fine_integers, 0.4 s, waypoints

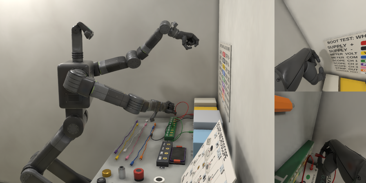R 635 178 814, 91 4 -42, -3 100 2, 1, tips 18 36 105, 19 57 107, 7 45 62, -10 43 56, -22 42 51. L 724 55 1259, 38 -21 -90, -91 -26 -32, 8, tips 18 -30 106, 18 -64 108, 6 -43 74, -10 -40 66, -22 -39 59. Base. Camera 267 -1493 1339, 6 98 -21, 100 -7 -5
63506,17791,81371,-216,20017,428,62,1815,3577,10547,1927,5744,10701,650,4534,6238,-1013,4326,5588,-2189,4155,5064,72423,5507,125852,-23356,18663,-6680,845,1758,-3009,10598,1758,-6404,10832,613,-4304,7410,-982,-4032,6602,-2162,-3889,5932,0,0,0

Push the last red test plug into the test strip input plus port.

63602,17772,81037,-144,19902,506,0,1906,4176,10257,2042,5091,10323,653,4458,6307,-1018,4386,5531,-2143,4143,5090,72421,5493,125836,-23345,18661,-6676,871,1767,-3014,10597,1756,-6369,10777,656,-4307,7452,-991,-4064,6522,-2140,-3876,5883,-8,-15,3
